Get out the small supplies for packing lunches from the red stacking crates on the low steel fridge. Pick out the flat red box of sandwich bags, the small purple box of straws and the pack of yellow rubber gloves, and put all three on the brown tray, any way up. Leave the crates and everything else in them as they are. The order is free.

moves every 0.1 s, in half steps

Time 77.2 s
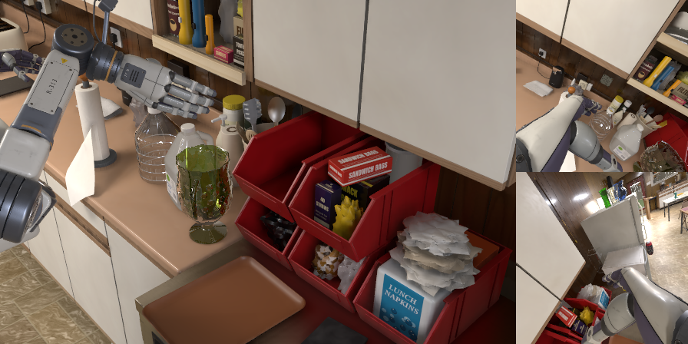C531 R466616518563550559567504425096t515488623i521606624m504606625r487607622l472604602e404626435 L333671675586546479476500403096t515512623i521394624m504394625r487393622l472396602e271728640

Rt500501500i500499500m500499500r500499500l500499500
R508510501t500505501i500495501m500495500r500495500l500497502
R522528501i500493501
R542552500t500506501i500494501m500495500r500495500
R561572501500502500500i500497500m500495500r500496500l500497501
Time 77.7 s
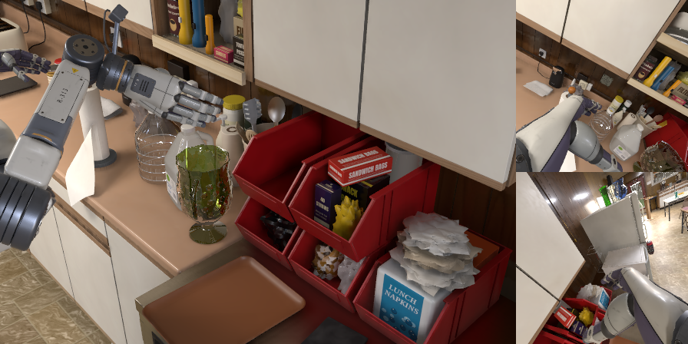C531 R472622518563550559567504426090t515494624i521598626m504600625r488601622l472601604e407629435 L332671675586546479476500403096t515512623i521394624m504394625r487393622l472396602e271728640

R571584500t500508501i500497500m500498500l500497502
R575590501498502500500t500501500i500501500r500498500
R575590501i500501500m500499500
R573592500498504500500e542548502
R572590502e536538505
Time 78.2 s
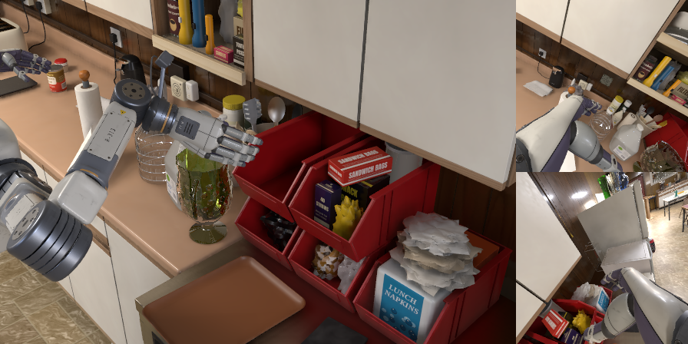C531 R490645518565550558565503424086t515497625i521598625m504598625r488598622l472598605e419642434 L333671675586546479476500403096t515512623i521394624m504394625r487393622l472396602e271728640

R574590503500504500500e533534507
R576590509e539534512
R575590513498504500500
R568580520498504500500
R557564522498504498500
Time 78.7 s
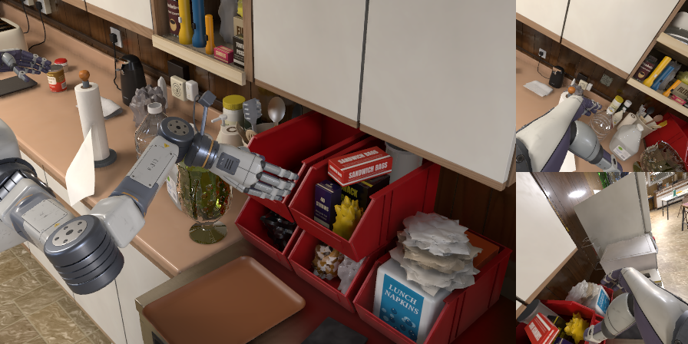C531 R508666521566551556564502423086t515496624i521598625m504598625r488598622l472598605e430652437 L333671675586546479476500403096t515512623i521394624m504394625r487393622l472396602e271728640

R547550525500504498500
R543544524500504498500e566646546
R539542526500506500500e567684568
R538542530498506500500e552662574
R537536538498504500500
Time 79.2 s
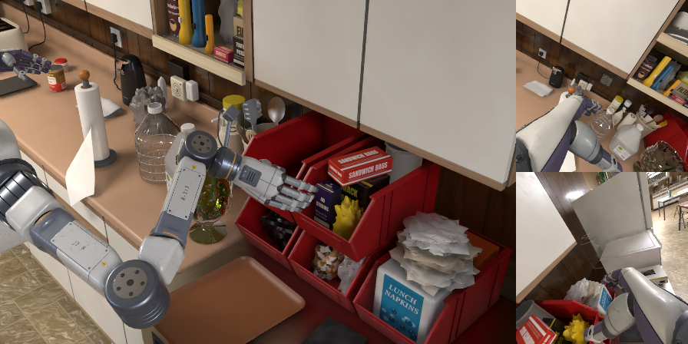C531 R519677528568551553561501421086t515496624i521598625m504598625r488598622l472598605e445684450 L333671674586546479476500403096t515512623i521394624m504394625r487393622l472396602e271728640

R540538546498504500500
R545544563498508498500
R551546584498510498500
R550542600496510497500
R547534608496510497500e532536628
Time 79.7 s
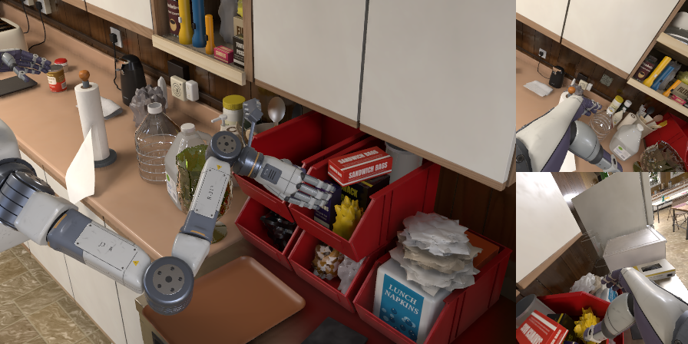C531 R531687546572551547555499417086t515496624i521598625m504598625r488598622l472598605e454702474 L333671675586546479476500403096t515512623i521394624m504394625r487393622l472396602e271728640

R541524611496510497500e526522629
R531514609496510497500e520508626
R522506602496508497500e513498617
R516502585498508498500
R511502562498506500500
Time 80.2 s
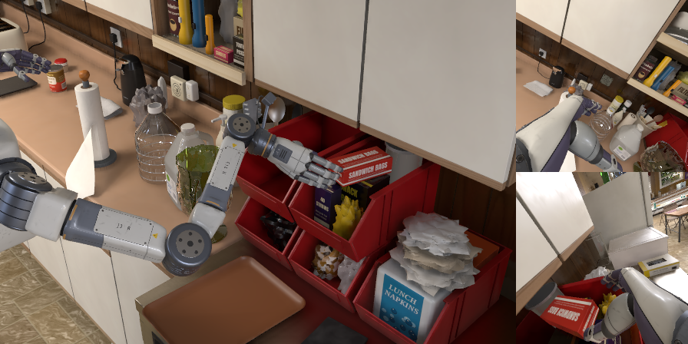C531 R538690570576551540549496413086t515496624i521598625m504598625r488598622l472598605e459703503 L333671675586546479476500403096t515512623i521394624m504394625r487393622l472396602e271728640

R507502537
R504500515500502500500
R502500502
hold
hold
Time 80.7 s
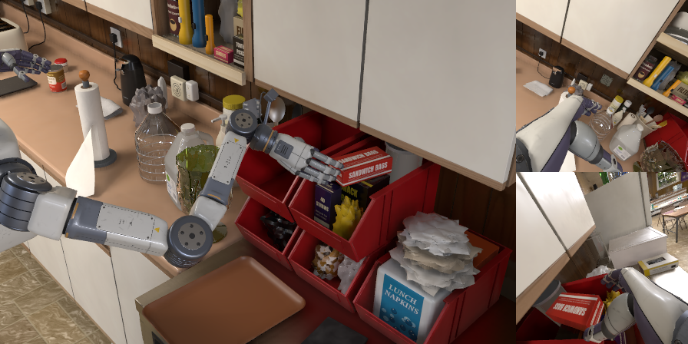C531 R538690573576552539548496412086t515496624i521598625m504598625r488598622l472598605e459703510 L333671675586546479476500403096t515512623i521394624m504394625r487393622l472396602e271728640

R517510510
R535520521
R547526527
R551524527
R547524527
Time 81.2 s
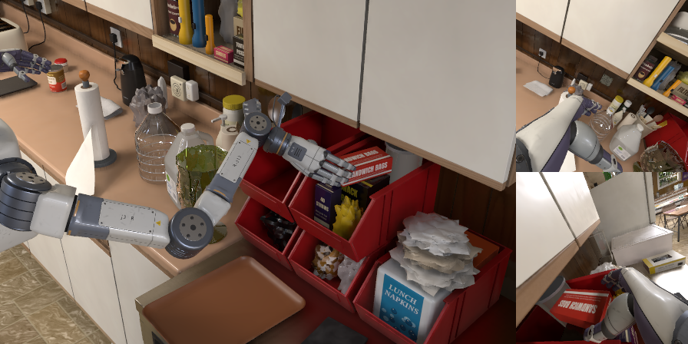C531 R548695579576552539548496412086t515496624i521598625m504598625r488598622l472598605e459702516 L333671675586546479476500403096t515512623i521394624m504394625r487393622l472396602e271728640

R543520522
R536516519
R530512514e501482522
R519508509
hold
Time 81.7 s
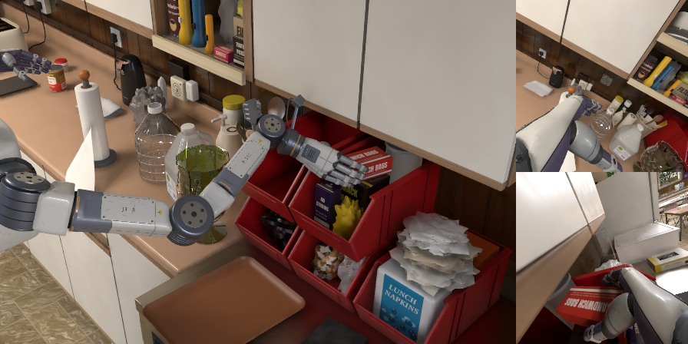C531 R555698582576552539548496412086t515496624i521598625m504598625r488598622l472598605e458698523 L333671675586546479476500403096t515512623i521394624m504394625r487393622l472396602e271728640

hold
Rt500506500i500494500m500494500r500494500l500498501
Rt500512500i500488500m500488500r500488500l501492503
Rt500511500i500489500m500488500r500488500l501492503
Rt500501500i500500499m500499500r500495500l500493502
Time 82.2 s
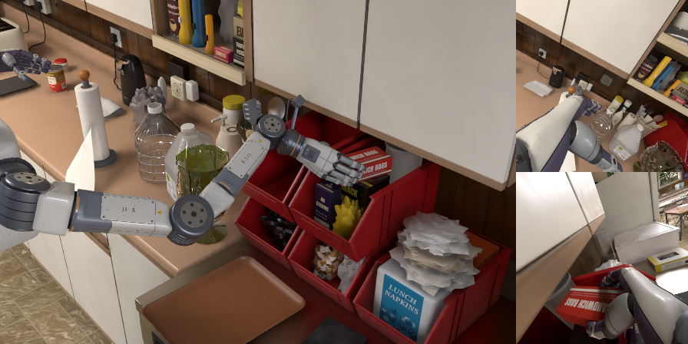C531 R555698582576552539548496412067t515505625i521588625m504587625r488586622l473591608e458698523 L333671675586546479476500403096t515512623i521394624m504394625r487393622l472396602e271728640

Rt500503500i500499500m500502500r500498500l500496501
Rt500509501i500497501m500501500
R498498500t500511500m500498500
R495484493t500511500i500494500m500496500r500498500l500498500
R490470486500498500500
R479462475500496500500
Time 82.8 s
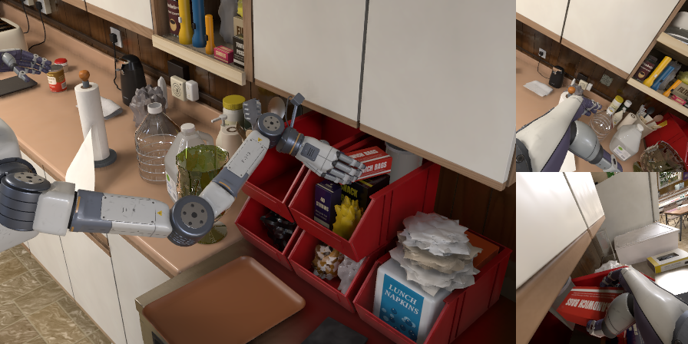C531 R554696581576552539548496412065t515507625i521588626m504588625r488586622l473587609e459698521 L333671675586546479476500403096t515512623i521394624m504394625r487393622l472396602e271728640

R467466463500492500500l500498500
R451472446500488500500r500498500
R439478435500484500500e501524395
R435480432500482500500e498516389
R440482439500484500500e494508398
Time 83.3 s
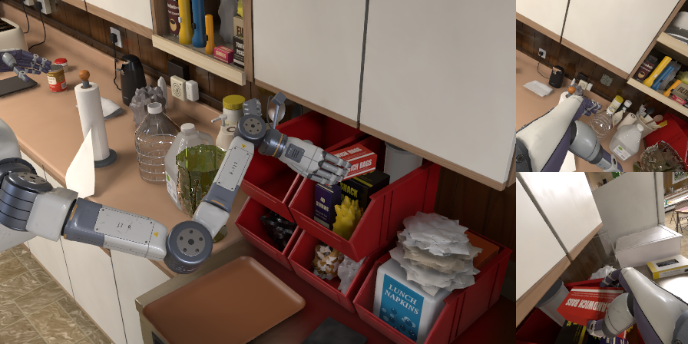C531 R542689569572552547557495418065t515507625i521587625m504587625r487586622l473585609e459702501 L333671675586546479476500403096t515512623i521394624m504394625r487393622l472396602e271728640

R454488453500488500500
R468492469500492500500
R484496488
R496498497500498500500
hold
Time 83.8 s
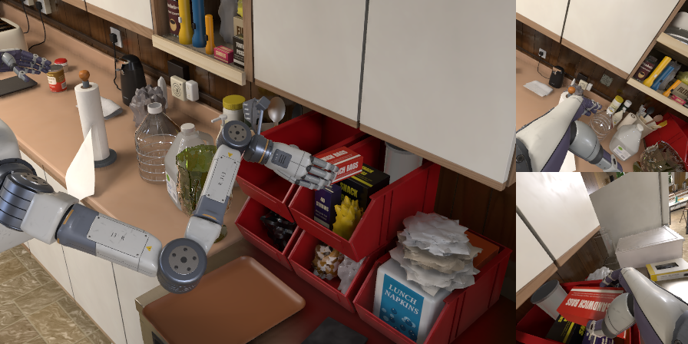C531 R535687562569552551562495422065t515507625i521587625m504587625r487586622l473585609e458703490 L333671675586546479476500403096t515512623i521394624m504394625r487393622l472396602e271728640

hold
hold
R478504487
R453508473500498500500
R427514457502496500500
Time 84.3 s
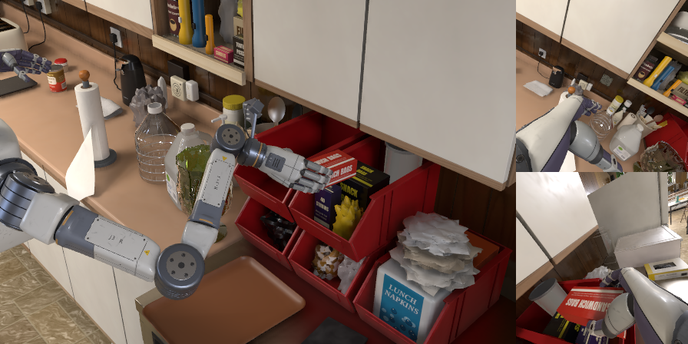C531 R529688559568552552563496422065t515507625i521587625m504587625r487586622l473585609e457704486 L333671675586546479476500403096t515512623i521394624m504394625r487393622l472396602e271728640

R410518449502494498500e474500413
R399530445500494498500r500498500l499501500e469492405
R394540448500494500500e465488404
R399554459500492500500l500500501e462488414
R404568468500492500500e462486424
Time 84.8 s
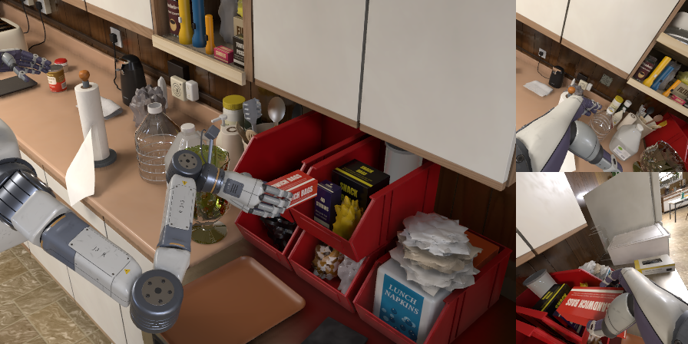C531 R505698548566551556567495426065t515507625i521587625m504587625r487586622l472586609e449703464 L333671675586546479476500403096t515512623i521394624m504394625r487393622l472396602e271728640

R412582479502492500500
R419594488502490502500
R431600500502490500500l500501500
R442608508500490500500e472530486
R449612517500492500500e474544498
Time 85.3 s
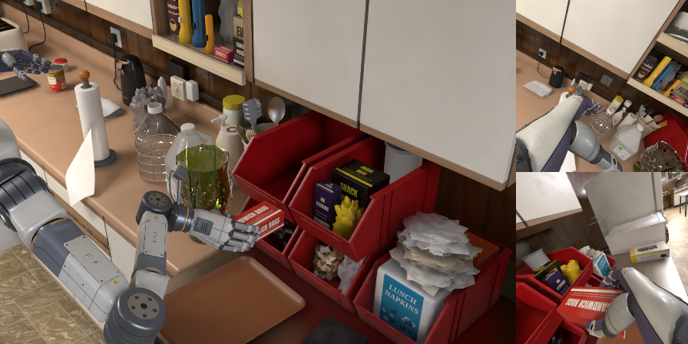C531 R487722547561550561573496431065t516507625i521587625m504587625r487586622l472588609e441705454 L333671675586546479476500403096t515512623i521394624m504394625r487393622l472396602e271728640

R453612519500492500500e471552504
R452612521502490500500e451574503
R453614519502490500500e427592502
R453610517502492500500e409598503
R453610517500492500500e400590506
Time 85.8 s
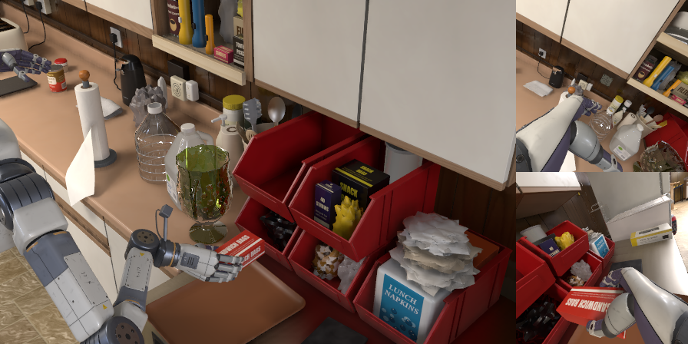C531 R475750552556549566577497437065t516507625i521587625m504587625r487586622l472588609e427724455 L333671675586546479476500403096t515512623i521394624m504394625r487393622l472396602e271728640

R455610516500492500500e402578510
R463608515500492500500e401568512
R477594509e415552514
R489574505e433538517
R498552500e454524514
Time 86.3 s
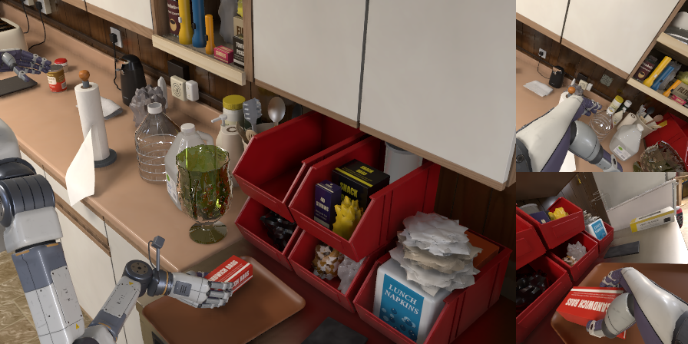C531 R469773555553549569580497440065t516507625i521587625m504587625r487586622l472588609e405739458 L333671675586546479476500403096t515512623i521394624m504394625r487393622l472396602e271728640

R500534500e468518510
R500518498
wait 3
R500500500t500507500i500496500m500499500
R500498500t500502500i500499500r500499500
Rt500499500i500501500m500501500r500501500l500501500
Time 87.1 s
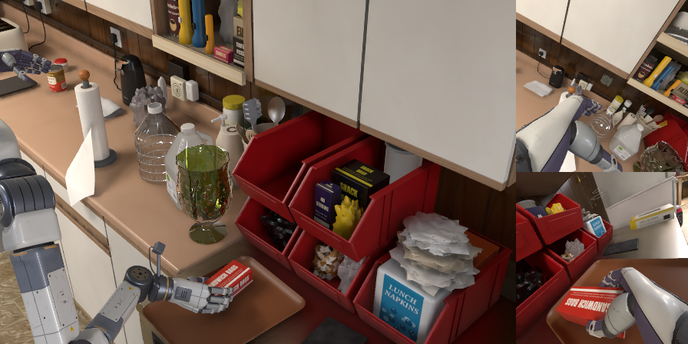C531 R469776555553550569580496440066t516507625i521587625m504587625r487586622l472588609e401741460 L333671675586546479476500403096t515512623i521394624m504394625r487393622l472396602e271728640

R500496500t500497500i500503500m500504500r500504500l501500500
Rt500496500i500505500m500506500r500506500l500503499
R500494500t500498500i500503500m500503500l500504499
R495482493t500492500i500508500m500508500r500510500l499510496
R492462487t499504500i500494500m500494500r500495500l501494501
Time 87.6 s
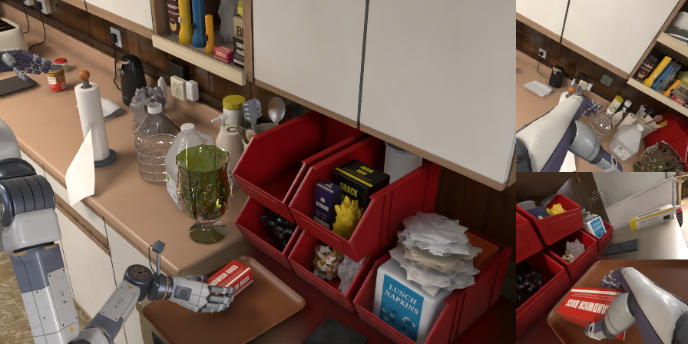C531 R468774555553549569580497440078t516501625i521594626m504593626r487594622l472594608e401741459 L333671675586546479476500403096t515512623i521394624m504394625r487393622l472396602e271728640

R494434483496496497500t499500500i500499500m500499500r500494500l501496502e516472470
R504412484491490495500t500506500i500496500m500497500e536460463
R522412491483482491500t500504500i500496500m500495500r500495500l500495500e557450466
R538422501477478491500t500508500i500491500m500495500r500495500e570446474
R547430509473476488500t500507500i500497500m500495500e579440481
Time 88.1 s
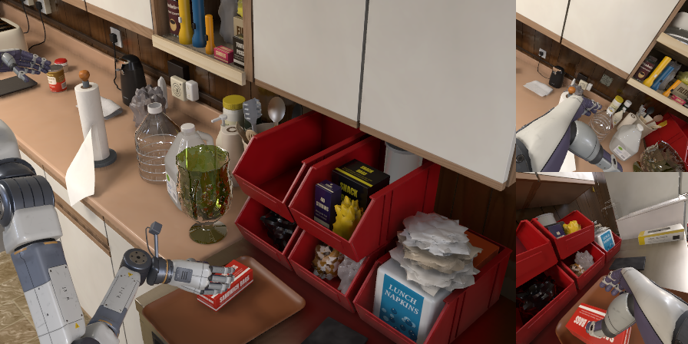C531 R471756552549554568585487449065t515507625i521586626m504587626r487585622l473585609e410731451 L333671675586546479476500403096t515512623i521394624m504394625r487393622l472396602e271728640

R549430509473474488500t500501500i500496500m500495500r500498500e579434483
R549430509473474488500t500500499e577426483
R545430509473474490500t500501499
R547430509473474488500
R548430507473474488500t500502500i500498500m500499500
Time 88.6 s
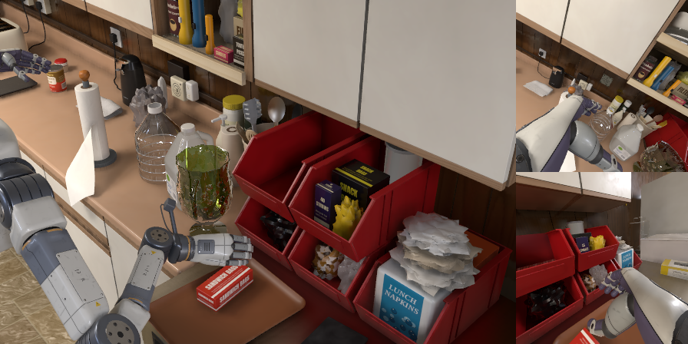C531 R482739554540566564592470474056t515511624i521582626m504582626r487583622l473584609e429713447 L333671675586546479476500403096t515512623i521394624m504394625r487393622l472396602e271728640

R547432509473474488500i500500499
R547430509473474490500
R547432509473474490500i500501500
R547432509473474488500m500501500
R549434511473474488500
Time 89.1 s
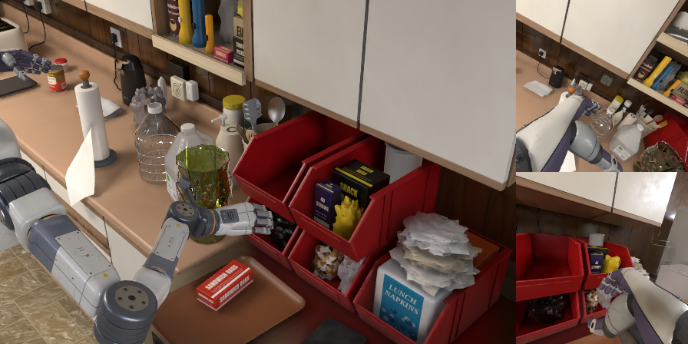C531 R494723556532576556591459504055t515512624i521582625m504581626r487583622l473584609e440692446 L333671675586546479476500403096t515512623i521394624m504394625r487393622l472396602e271728640

R553434514473474488500
R558438516473474488500
R564444521473474488500
R571452528473474490500
R578456535473474488500
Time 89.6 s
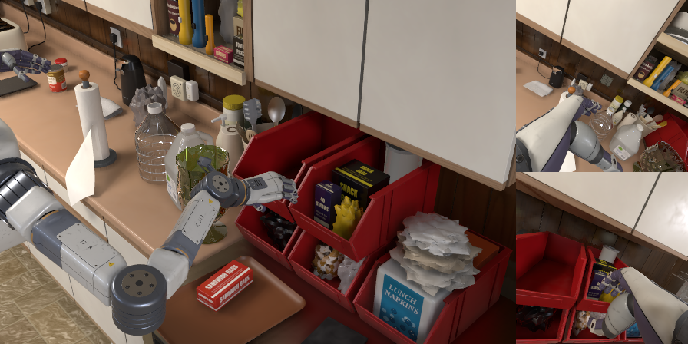C531 R508709560529585544583455533055t515512624i521582625m504582626r487583622l473584609e446690452 L333671675586546479476500403096t515512623i521394624m504394625r487393622l472396602e271728640

R587462543471474488500
R592468548473474488500
R590476549475476488500
R582484546479480489500
R562490535485486492500
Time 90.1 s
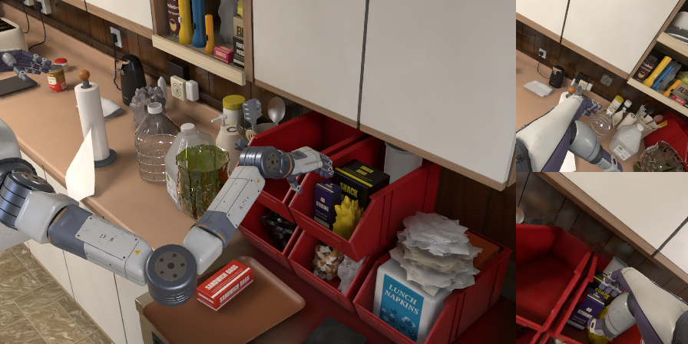C531 R530702570528591531569458559055t515512624i521582625m504582626r487583622l473584609e457694475 L333671675586546479476500403096t515512623i521394624m504394625r487393622l472396602e271728640

R541496522489492494500
R521498509495496495500
hold
hold
hold
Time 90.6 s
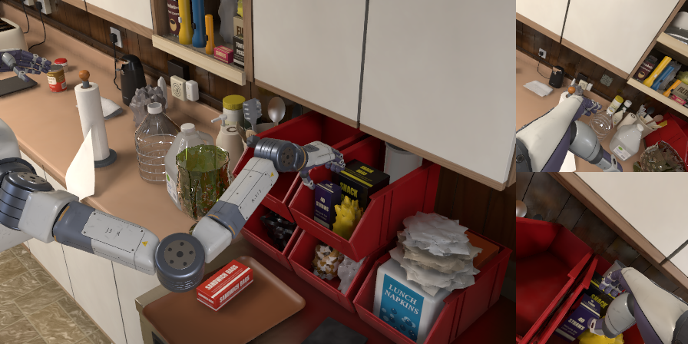C531 R536701573529591528566459563055t515512624i521582625m504582626r487583622l473584609e459694481 L333671675586546479476500403096t515512623i521394624m504394625r487393622l472396602e271728640

hold
R509516509
R518530517500502500500
R521544519
R520544517500502500500
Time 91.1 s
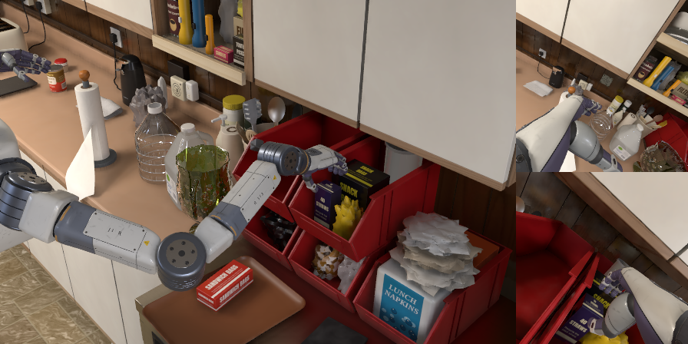C531 R538706575530591528566459563055t515512624i521582625m504582626r487583622l473584609e459696484 L333671675586546479476500403096t515512623i521394624m504394625r487393622l472396602e271728640

R513542510500502500500
R505538505
R502534500
R500528500
R500518500
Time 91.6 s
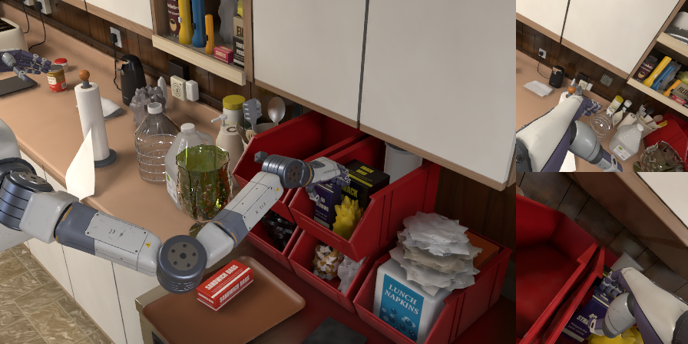C531 R540715577530591528567459562055t515512624i521582625m504582626r487583622l473584609e459699486 L333671675586546479476500403096t515512623i521394624m504394625r487393622l472396602e271728640

hold
hold
Rt500506500i500494500m500494500r500494500l500493500
R500500500t500512500i500488500m500487500r500488500l500487500
Rt500512500i500488500m500487500r500488500l500488500
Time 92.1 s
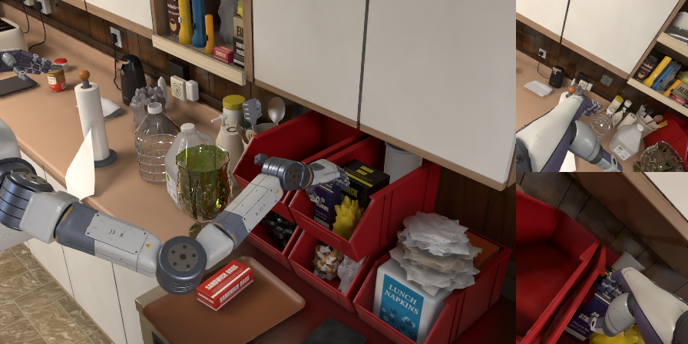C531 R540716577530591528567459562044t515517625i521576626m504576626r487577622l473577609e458699486 L333671675586546479476500403096t515512623i521394624m504394625r487393622l472396602e271728640

Rt500501500i500499500m500499500r500493500l500495500
Rt500505499i500500499m500502499r500499499
Rt500511498i500498499m500501499r500498499
R500498500t500512498i500495499m500498499r500499499
R495484493t500512498i499493499m500496499l500499500
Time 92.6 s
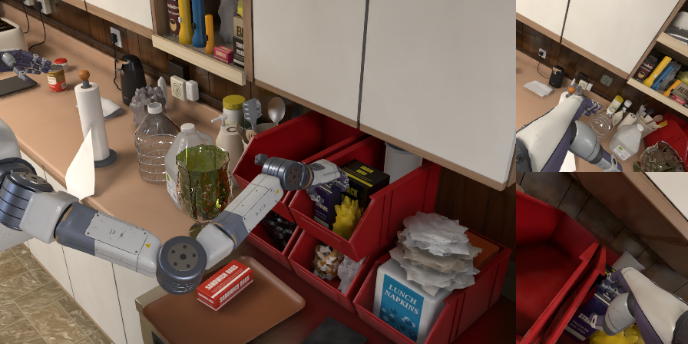C531 R540716577530591527567460562040t516519624i521574625m504574625r487574622l473572609e459699486 L333671675586546479476500403096t515512623i521394624m504394625r487393622l472396602e271728640

R490466486m500496499l500498500
R487450480t500511498i500493499m500496499
R487440480i500493499l500498500
R488426482e506468485
R488416484e508464489
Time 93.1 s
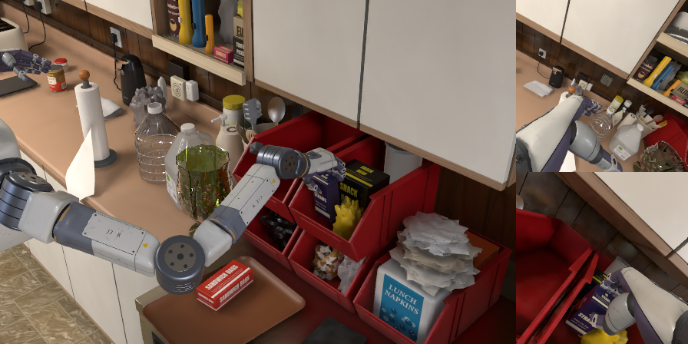C531 R537704573530591528567459562037t515521624i521573625m504572625r487573621l473569609e459695482 L333671675586546479476500403096t515512623i521394624m504394625r487393622l472396602e271728640

R477420477e503464476
R465436465e496474461
R463460464
R472478472
R486494486
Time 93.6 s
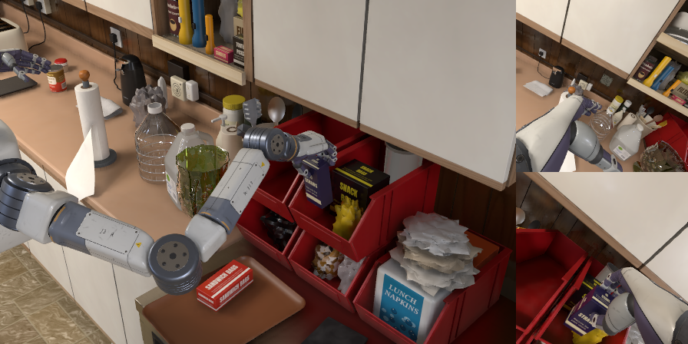C531 R530690566530591528567459562037t515521624i521573625m504572625r487573621l473569609e458689474 L333671674586546479476500403096t515512623i521394624m504394625r487393622l472396602e271728641

R497498495
hold
hold
hold
R482502485500502500500
